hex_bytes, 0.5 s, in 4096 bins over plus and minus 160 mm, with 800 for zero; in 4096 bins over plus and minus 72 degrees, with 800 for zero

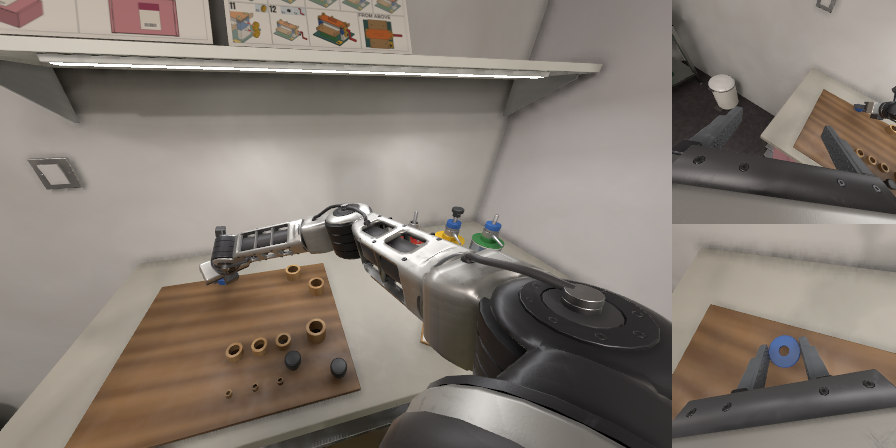R -330 450 508, -44 76 48, 74 0 68, 41. L -470 201 2, -49 54 68, 81 -1 59, 110. Base. Head -48 29. Camera 1369, 0 48 88, 100 0 0

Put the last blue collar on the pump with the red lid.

74CCF64977D5806838B69800800800800800800000800800800800800
